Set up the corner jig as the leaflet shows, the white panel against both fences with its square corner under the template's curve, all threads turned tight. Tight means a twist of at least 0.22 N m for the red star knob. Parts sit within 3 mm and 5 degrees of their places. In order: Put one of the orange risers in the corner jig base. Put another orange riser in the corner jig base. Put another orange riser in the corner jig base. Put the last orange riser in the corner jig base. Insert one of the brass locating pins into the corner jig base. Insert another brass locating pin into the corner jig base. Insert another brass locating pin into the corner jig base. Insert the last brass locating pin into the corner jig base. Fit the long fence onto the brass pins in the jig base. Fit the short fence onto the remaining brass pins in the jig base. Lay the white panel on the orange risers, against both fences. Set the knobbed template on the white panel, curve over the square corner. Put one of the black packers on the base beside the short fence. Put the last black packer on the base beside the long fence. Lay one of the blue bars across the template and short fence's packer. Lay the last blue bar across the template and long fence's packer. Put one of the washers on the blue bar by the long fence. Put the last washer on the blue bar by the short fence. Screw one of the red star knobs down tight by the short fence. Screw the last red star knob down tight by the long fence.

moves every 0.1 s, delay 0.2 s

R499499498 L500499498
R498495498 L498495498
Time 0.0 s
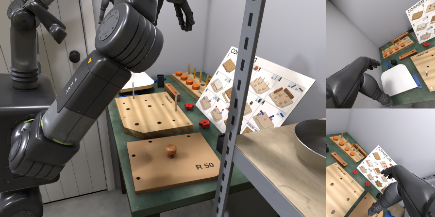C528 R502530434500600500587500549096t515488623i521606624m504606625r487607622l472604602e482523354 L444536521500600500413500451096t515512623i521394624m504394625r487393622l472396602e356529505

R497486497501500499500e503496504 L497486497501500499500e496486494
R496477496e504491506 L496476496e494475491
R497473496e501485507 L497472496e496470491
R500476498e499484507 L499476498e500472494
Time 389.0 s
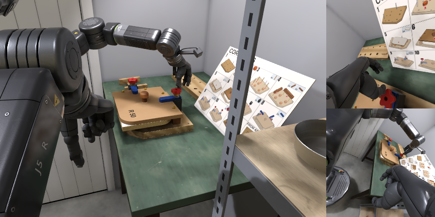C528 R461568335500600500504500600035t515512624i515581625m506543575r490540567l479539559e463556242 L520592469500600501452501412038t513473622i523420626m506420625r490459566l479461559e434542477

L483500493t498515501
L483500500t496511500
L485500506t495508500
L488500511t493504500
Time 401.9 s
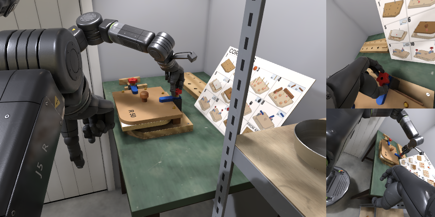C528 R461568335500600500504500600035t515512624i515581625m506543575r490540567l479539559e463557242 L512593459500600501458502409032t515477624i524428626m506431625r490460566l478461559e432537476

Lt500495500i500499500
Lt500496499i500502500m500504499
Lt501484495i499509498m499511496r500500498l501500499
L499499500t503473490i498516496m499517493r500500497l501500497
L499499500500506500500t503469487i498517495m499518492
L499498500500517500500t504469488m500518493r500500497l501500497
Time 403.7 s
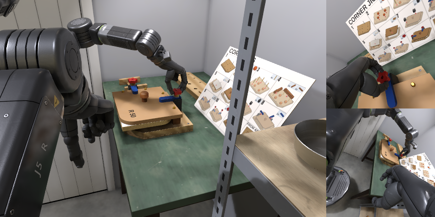C528 R461568335500600500504500600035t515512624i515581625m506543575r490540567l479539559e463557242 L511593460500600501411501454024t521471624i523429625m505435625r490459557l478459551e419543487

L499499499500502500500
L499499499500506500500
L499498499500508500500
L499499500500498500500t488470487i498515496r500499499
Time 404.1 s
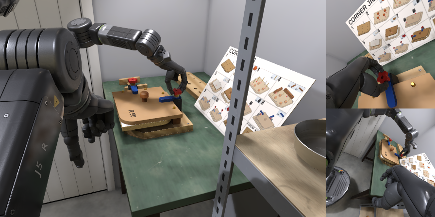C528 R461568335500600500504500600035t515512624i515581625m506543575r490540567l479539559e463557242 L511593460500600501411501455024t521471624i524429625m505435625r490458556l478459551e419543487

hold
hold
L499499500
Lt488471487
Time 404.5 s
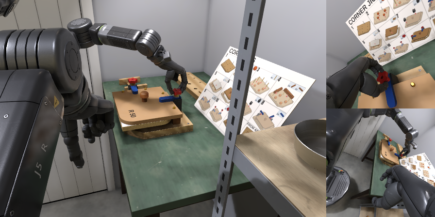C528 R461568334500600500504500600035t515512624i515581625m506543575r490540567l479539559e463557242 L511593460500600501411501454024t519471624i524429625m505434625r490457556l478459551e419543487

Lt495478492i499511497m500512495
L499498500t496492498i500504499m500504499
Lt500501500i500499500m500499500
Li500499500
L499498500t499501500i500498500m500498500
Lt499502500i500498500m500497500
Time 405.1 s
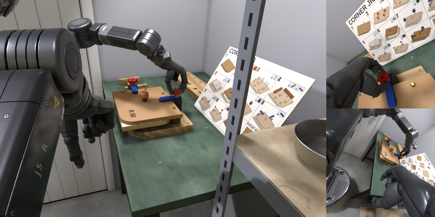C528 R461568335500600500504500600035t515512624i515581625m506543575r490540567l479539559e463557242 L511593460500600501411501454027t520473624i525428625m505433625r490457556l478459551e419543487

L499496500t498507500i499494500m501493500r500501501l500501501
L499485500t496514500i499490501m501487500r500501502l501503503
L497472499t496511500i499493500m501489500r500500505l500501504
L489462496t497506500i500498500m501495500r500501504l500501503
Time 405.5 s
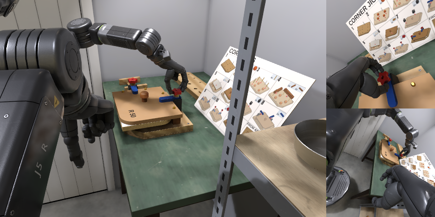C528 R461568335500600500504500600035t515512624i515581625m506543575r490540567l479539559e463557242 L511592460500600501411501455037t519478624i524423625m505427625r490458556l478459551e419543487

L481456493i500502500r500501507l500500505e487483499
L473456491t499500500i500503500m500501500e482480499
L469457490i500502500m500501500r500501504l501500504
L470461490
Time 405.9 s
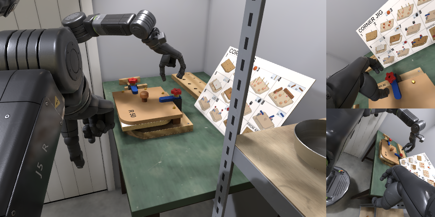C528 R461568335500600500504500600035t515512624i515581625m506543575r490540567l479539559e463557242 L506576458501600501411501455051t516486624i524419625m506420625r490459563l478461557e416538486

L474467491
L481485493
L489503496
L495507499
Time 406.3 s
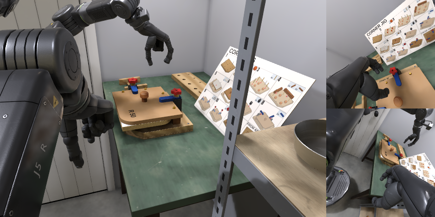C528 R461568334500600500504500600035t515512624i515581625m506543575r490540567l479539559e463557242 L494561454501600501411502455050t515486624i524421625m506420625r490460566l479461559e408532486

hold
hold
hold
hold
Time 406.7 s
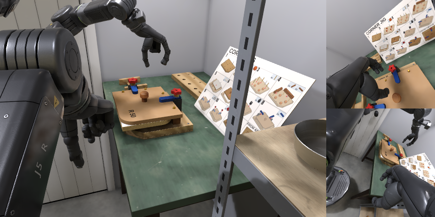C528 R461568335500600500504500600035t515512624i515581625m506543575r490540567l479539559e463557242 L492563454501600501411501455050t515486624i524421625m506420625r490460566l479461560e407533487

hold
hold
hold
hold
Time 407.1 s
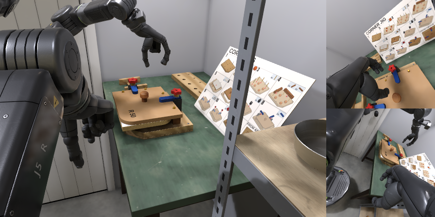C528 R461568335500600500504500600035t515512624i515581625m506543575r490540567l479539559e463557242 L492563454500600501411501455050t515486624i524421625m506420625r490460566l479461560e407533487

hold
hold
hold
hold
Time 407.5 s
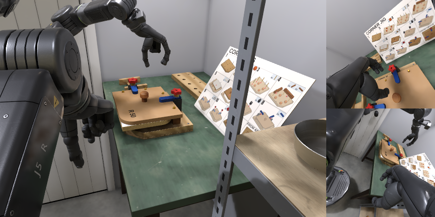C528 R461568335500600500504500600035t515512624i515581625m506543575r490540567l479539559e463557242 L492563454500600501411501455050t515486624i524421625m506420625r490460566l479461560e407533487

done
